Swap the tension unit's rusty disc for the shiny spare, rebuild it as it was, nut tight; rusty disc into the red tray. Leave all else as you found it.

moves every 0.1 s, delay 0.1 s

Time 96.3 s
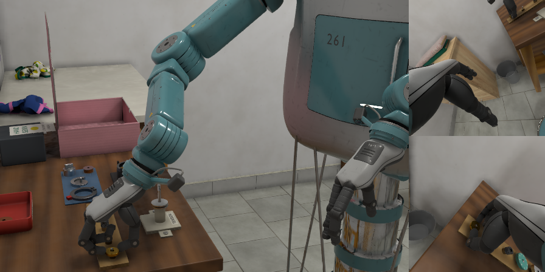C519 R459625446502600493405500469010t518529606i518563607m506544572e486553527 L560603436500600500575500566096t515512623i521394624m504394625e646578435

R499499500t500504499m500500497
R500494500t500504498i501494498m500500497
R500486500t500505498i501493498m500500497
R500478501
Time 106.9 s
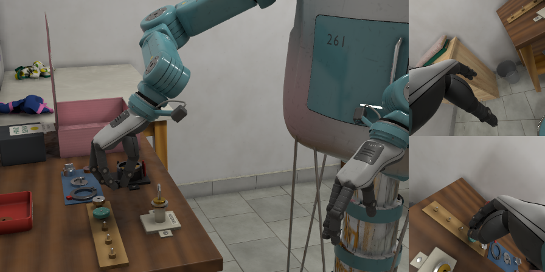C519 R463598473499600500405499469006t515534624i523552625m506558625e477541554 L560603436500600500575500566096t515512623i521394624m504394625e646578435

R540503514t500510497i499497498e504505505
R526512509t500511497i500496498m499492497e504508502
R513515504
R505511502
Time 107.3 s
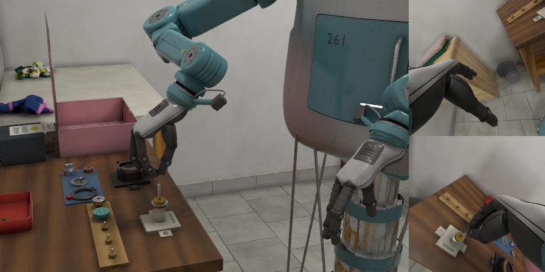C519 R477599478500600500405500470005t515535624i523551624m506558625e479543555 L561603436500600500575500566096t515512623i521394624m504394625e646578435

R501505500
hold
hold
R500500498
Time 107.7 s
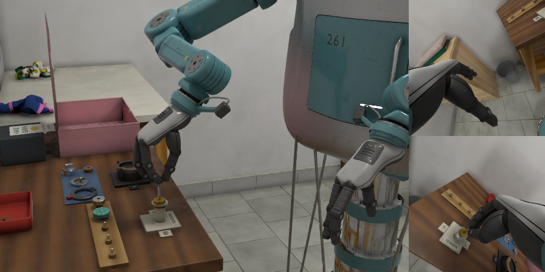C519 R478601478500600500405500470005t515535624i524551624m506558625e479544555 L560603436500600500575500566096t515512623i521394624m504394625e646578435

R500500497499500500500
R500501498
R500502499
R500503500i499498500m500491496
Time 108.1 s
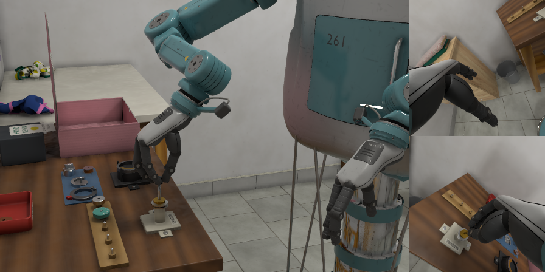C519 R478602478500600500405500470005t515535624i524551624m506558625e479544555 L560603436500600500575500566096t515512623i521394624m504394625e646578435

R500504500
R500504500
hold
hold
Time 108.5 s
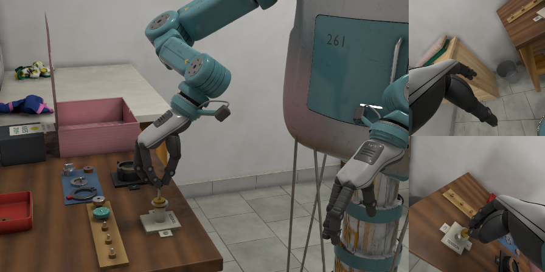C519 R478603478500600500405500470005t515535624i523551624m507558625e480545555 L560603436500600500575500566096t515512623i521394624m504394625e646578435

hold
R500506500
R500512500501500500500
R501515500
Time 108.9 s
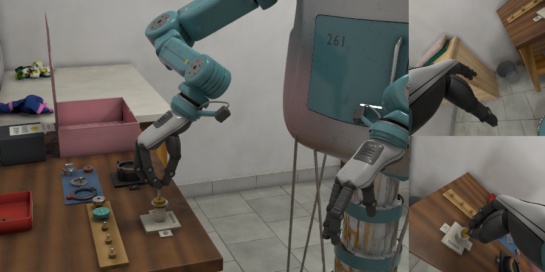C519 R478605478500600500405500470005t515535624i523551624m507558625e480546555 L560603436500600500575500566096t515512623i521394624m504394625e646578435

R501515500
R500510500
R500505500t499508498i500499500m499493497
Rt500503499m500498499
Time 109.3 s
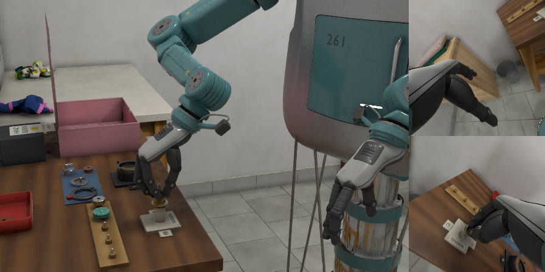C519 R478610478500600500405500470005t515535624i523551624m507558625e481548554 L560603436500600500575500566096t515512623i521394624m504394625e646578435

R500501500t500499500i500501500m500501500
R500501500t500499500m500501500
Rt500498500i500503500m500502500
Rt500498500i500503500m500502500
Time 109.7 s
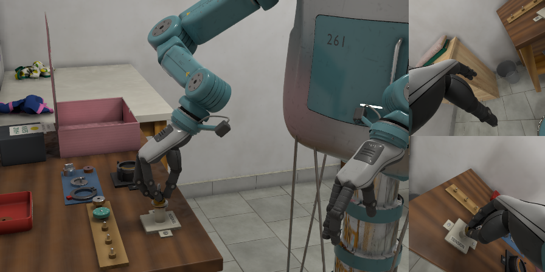C519 R478610477500600500405500470008t515533624i523552625m506560626e481548554 L560603436500600500575500566096t515512623i521394624m504394625e646578435

Rt500494500i500508500m500506500
Rt500493500i500513501m500507500
Rt500495500
Rt500498500i500508500
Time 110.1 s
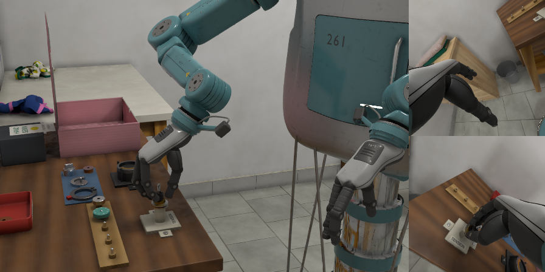C519 R478610477500600500405500470022t515527624i523562625m507566626e481548554 L560603436500600500575500566096t515512623i521394624m504394625e646578435

Ri500503500
hold
hold
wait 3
R500494500t500495500i500506500m500505499
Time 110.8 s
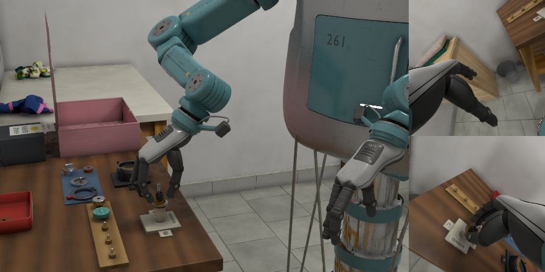C519 R478610477500600500405500470026t515526624i523567625m507568626e481548554 L560603436500600500575500566096t515512623i521394624m504394625e646578435

R500487500t500492500i500509500m500508499
R499478500m500507500
R496473500e493487501
R483476502e492483506
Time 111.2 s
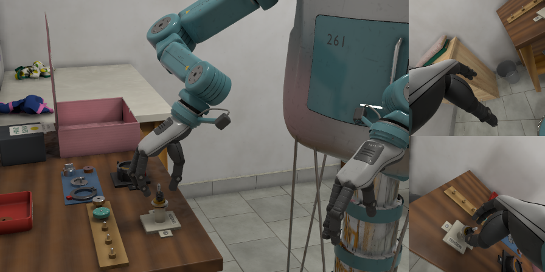C519 R478604477500600500405500470041t515519624i523575625m507575625e479544555 L560603436500600500575500566096t515512623i521394624m504394625e646578435

R467485504e493482511
R455497505e495485513
R450508505e497489510
R453521505
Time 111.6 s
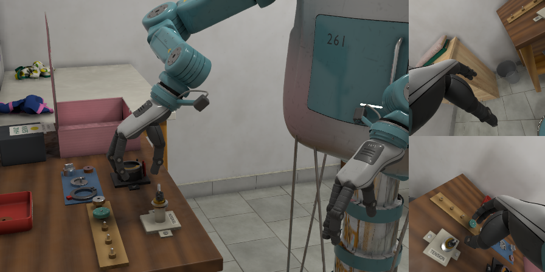C519 R463599479500600501405500470042t515518624i523576625m507575625e477538559 L560603436500600500575500566096t515512623i521394624m504394625e647578435

R461531505499500501500
R475535504
R487534502
R496527500
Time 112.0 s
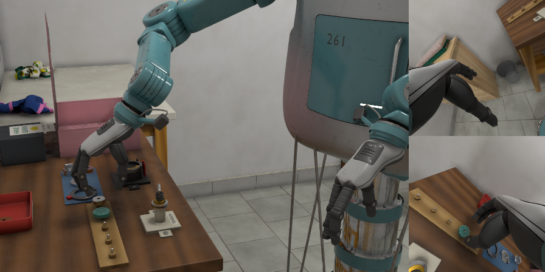C519 R449611481500600500405500470042t515518624i523576625m507575625e479542558 L560603436500600500575500566096t515512623i521394624m504394625e647578435

R499518500
R501510500
hold
hold
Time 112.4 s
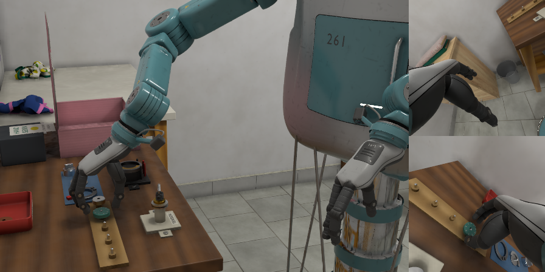C519 R448618481500600500405500470042t515518624i523576625m507575625e480544557 L560603436500600500575500566096t515512623i521394624m504394625e646578435

hold
R500503500500499500500
R500506500
R501507499
R501505499t500503500i500497500m500497500
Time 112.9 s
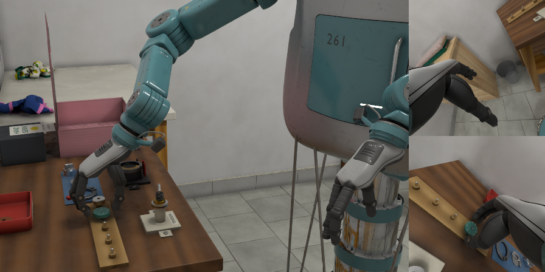C519 R448620481500600500405500469042t515518624i523576625m507575625e480545557 L560603436500600500575500566096t515512623i521394624m504394625e646578435

R500503500t500505500i500495500m500495500
R500502500m500495500
R500501500t500504500i500495500m500495500
Rt500504500i500495500m500495500
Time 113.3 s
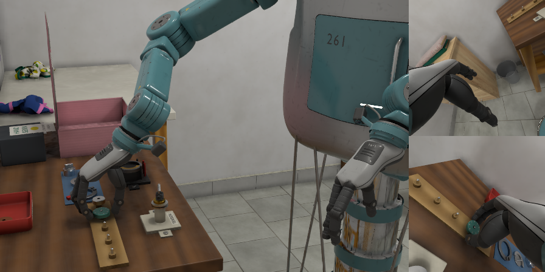C519 R449621481500600500405500469033t515522624i523571625m507571625e480545556 L560603436500600500575500566096t515512623i521394624m504394625e646578435

Ri500495500m500495500
Rt500499500i500495500m500499500
Rt500502500i500499500m500498499
Rt501508498i500498499m500496498
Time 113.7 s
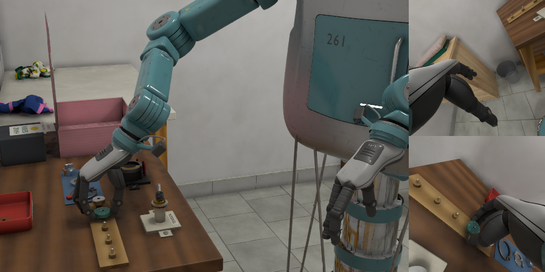C519 R449621481500600500405499469030t515523624i524567626m507568626e480545556 L560603436500600500575500566096t515512623i521394624m504394625e646578435

Rt501513498i499496499m500494498
Rt501509498i500497499m500496499
R500499500t501509498i500496499m499495498
R500494500
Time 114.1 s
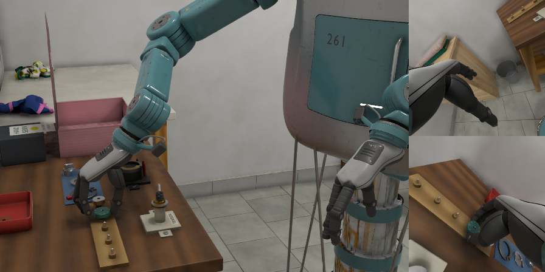C519 R449621481500600500405500469028t515525624i524567625m507568626e480545556 L560603436500600500575500566096t515512623i521394624m504394625e646578435

R500488500
R501481500i499496499m500495499
R502476499e494487504
R508469499
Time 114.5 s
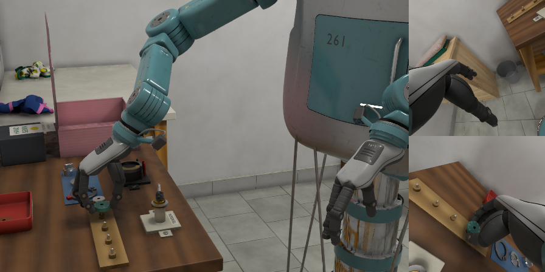C519 R449615481499600500405499469027t515525624i524567625m506568625e479542558 L560603436500600500575500566096t515512623i521394624m504394625e646578435

R516463498
R528463498501500499500
R539468497t500511498i499495499m500494498
R546480496t500512498i499494499m500493498
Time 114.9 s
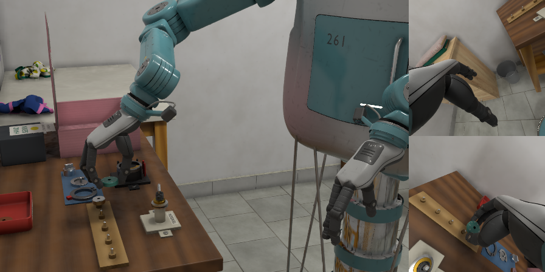C519 R458600480500600500405500469027t515525624i524567625m506567626e477538560 L560603436500600500575500566096t515512623i521394624m504394625e647578435

R547491496500501500500t500513497
R540503497e502511488
R529511497t501511498i500495499m500494498
R516514498t501509498i500496499
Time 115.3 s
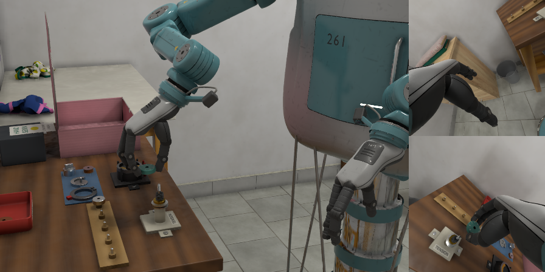C519 R475598479500600500405500470027t515525624i523567626m506567626e478542556 L561603436500600500575500566096t515512623i521394624m504394625e646578435

R506514500t501508498m500495498
R501509500
Rt501509498
hold
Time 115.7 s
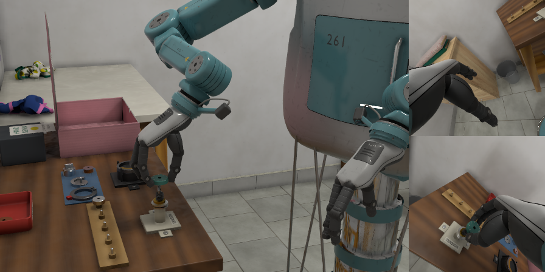C519 R478602478500600500405500470027t515524624i524566625m507567625e479544555 L560603436500600500575500566096t515512623i521394624m504394625e646578435

hold
R499501500
R498502500
R498504500
R499504500
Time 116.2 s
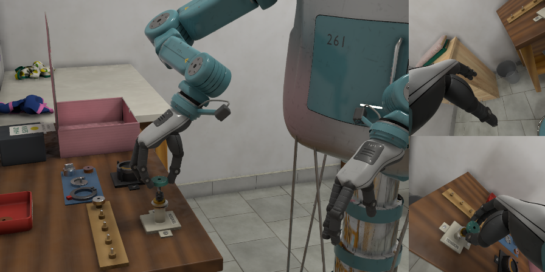C519 R478603478500600500405500470027t515524624i524566625m507567625e479544555 L560603436500600500575500566096t515512623i521394624m504394625e646578435

R500503500
hold
hold
hold
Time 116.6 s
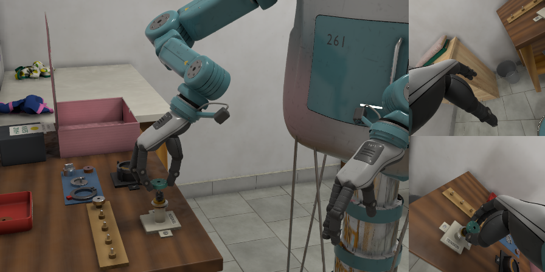C519 R478604478500600500405500470027t515524624i524566625m507567625e480545555 L560603436500600500575500566096t515512623i521394624m504394625e646578435

R500506500
R501511501
R501510501
R500505500t501507499i499497499m500497499
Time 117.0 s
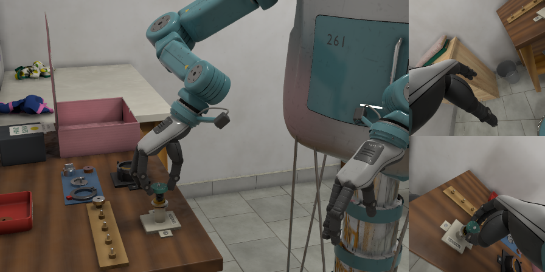C519 R478607478500600500405500470027t515524624i524566625m507567625e480546555 L560603436500600500575500566096t515512623i521394624m504394625e646578435

Rt500502500i500499500m500499500
R500501500t500499500i500501500m500501500
Rt500499500
Rt500498500i500502500m500502500
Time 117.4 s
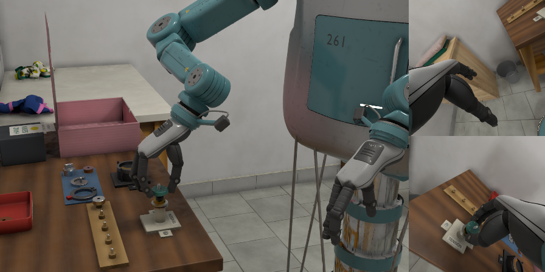C519 R478608478500600500405500470030t515523624i524567626m507568626e481546555 L560603436500600500575500566096t515512623i521394624m504394625e646578435

Rt500498500i500503500m500503500
Rt500495500i500507500m500507500
Ri500507500
hold
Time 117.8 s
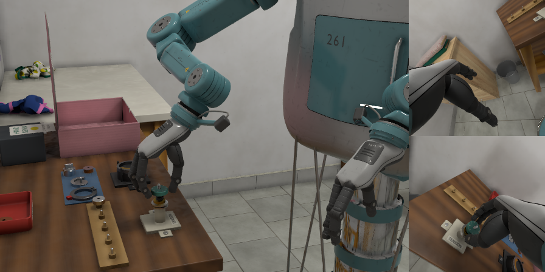C519 R478608478500600500405500470040t515519624i524573626m507574626e481546555 L560603436500600500575500566096t515512623i521394624m504394625e646578435

hold
hold
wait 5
R500493500
R499485500500499500500t500504500i500497500m500496500
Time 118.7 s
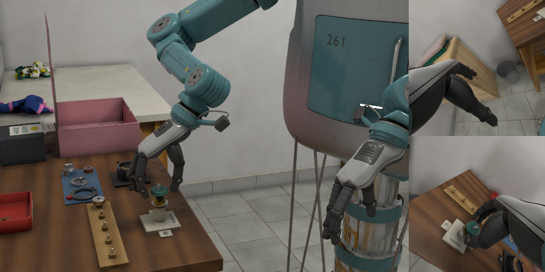C519 R478608478500600500405500470043t515518624i524576626m507576626e480546555 L560603436500600500575500566096t515512623i521394624m504394625e646578435

R492478503500492500500t501504500i500498500m500498500
R483476508500483500500t501508499i500496499m500496499
R471483513500471500500t500501500i500499500m500499500
R464494516500463500500t500504499i500497499m500497499
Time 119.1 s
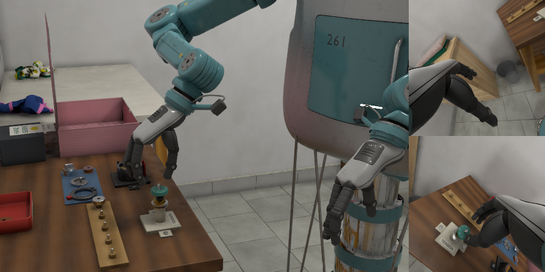C519 R473599480500600500411500454034t515523624i524572625m507572625e478536565 L560603436500600500575500566096t515512623i521394624m504394625e646578435

R464501516500463500500t499500500i500499500m500498500
R468505514500465499500t500502500e501472522
R472507513500468499500t500506499i499498500m499497499e498477509
R476508510499472500500t500499500i500501500m499500500
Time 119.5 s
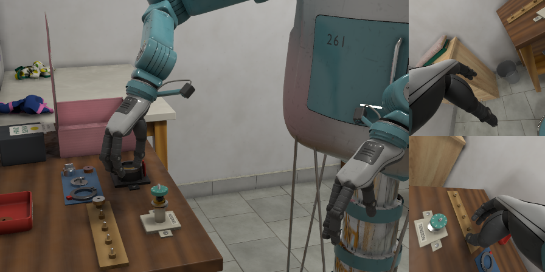C519 R459600487501600501447501415031t515524624i524571625m507570625e478524575 L560603436500600500575500566096t515512623i521394624m504394625e646578435

R480510508499476500500i500499500m500501500
R483511507499478500500
R484511507500478501500
R485515506500476501500
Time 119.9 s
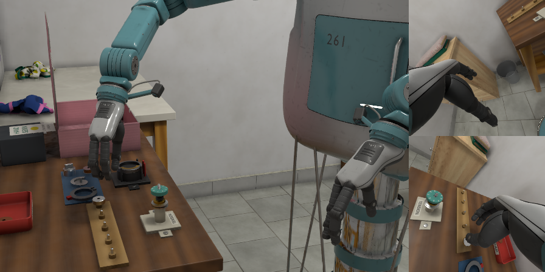C519 R450604491500600500479500402032t515524624i524570625m506570625e477523573 L560603436500600500575500566096t515512623i521394624m504394625e646578435

R487520505500474500500e500524484
R489524504500472500500e502533479
R493523504500475500500e502530478
R497520502499480500500e501521479
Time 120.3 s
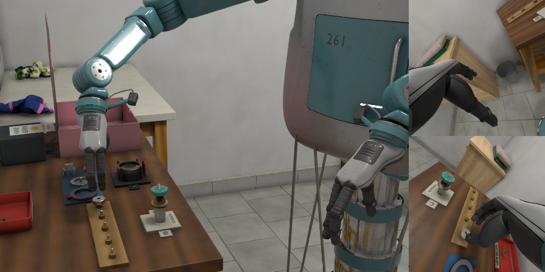C519 R445612493500600500516500401032t515523624i524570625m507571625e477534565 L560603436500600500575500566096t515512623i521394624m504394625e646578435

R499513501500488500500
R500506500
R500501500500499501500
R500500500
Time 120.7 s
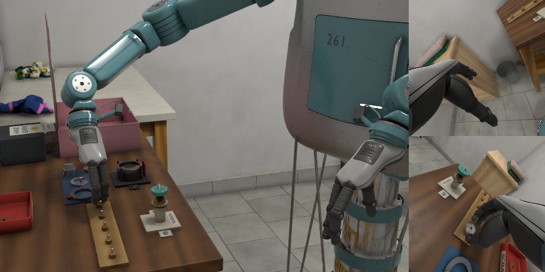C519 R444617493500600500530500405032t515523624i524570625m507571625e477537561 L560603436500600500575500566096t515512623i521394624m504394625e646578435

hold
hold
R500502500
R500505500
R500506500
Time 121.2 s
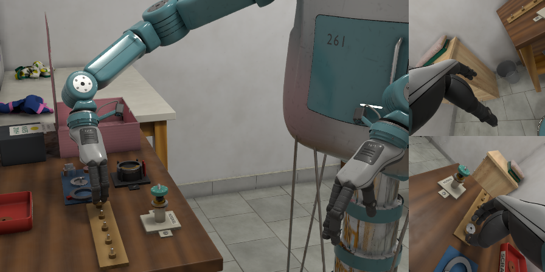C519 R444618493500600500531500405032t515523624i524570625m507571625e477538561 L560603436500600500575500566096t515512623i521394624m504394625e646578435

R500505500
R500504500t500504500i500497500m500496500
R500503500501500500500
Ri500496500m500496500
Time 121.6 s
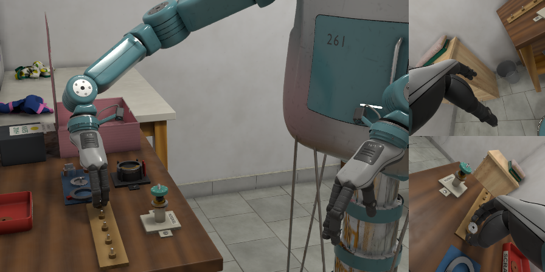C519 R444620493500600500530500405029t515525624i524569625m507569625e478539560 L560603436500600500575500566096t515512623i521394624m504394625e646578435

Rt500503500i500496500m500496500
Rm500496500
Rt500503500i500496500m500496500
Rt500501500i499500500m499500500
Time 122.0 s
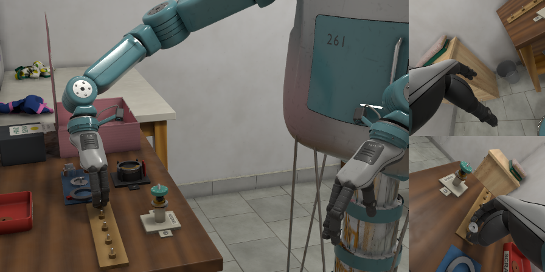C519 R444620493500600501531501405023t515527624i524565625m507565625e478539560 L560603436500600500575500566096t515512623i521394624m504394625e646578435

Rt501509498i499497499m500497499
Rt502516495i499494498m500494497
Rt502519494i499492497m500492496
Ri499490498m499491497
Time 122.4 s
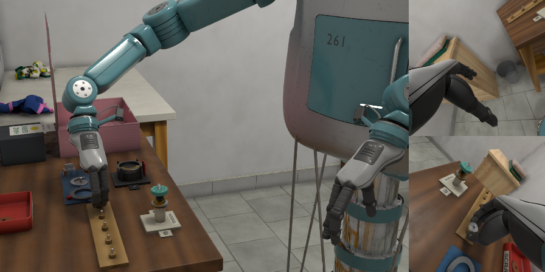C519 R444620493500600501530501405020t516529624i524565625m507564625e478539560 L560603436500600500575500566096t515512623i521394624m504394625e646578435

R500496500t501517495i499490497
R500489500
R501482500500493500500
R502477499499483500500
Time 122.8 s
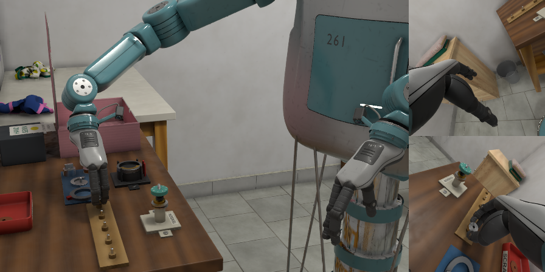C519 R445617493500600501531501405019t516530624i524564625m506563625e477537561 L560603436500600500575500566096t515512623i521394624m504394625e646578435

R504475498500473500500
R508474496500465500500
R512475494500460500500
R516477493500456500500e492491467
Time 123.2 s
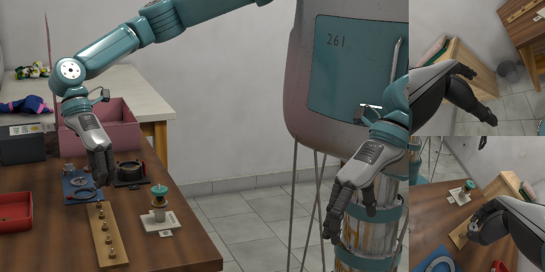C519 R447606492499600500568500426019t516530624i524564625m506563625e474534553 L560603436500600500575500566096t515512623i521394624m504394625e646578435

R519481491501453500500e494490464
R521484490501452500500e496492463
R524487490501450499500e499495465
R525489489501449499500e501495467
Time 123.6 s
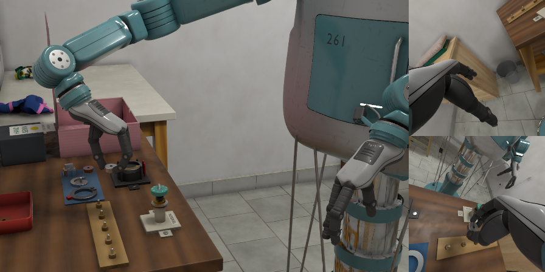C519 R455598488499600499599501485019t516530624i524564625m506563625e473531539 L560603436500600500575500566096t515512623i521394624m504394625e646578435

R526492488500450500500e501496471
R526494488500452500500e502496475
R526498489501454500500e504497478
R526500488501455500500t500517495e503492477
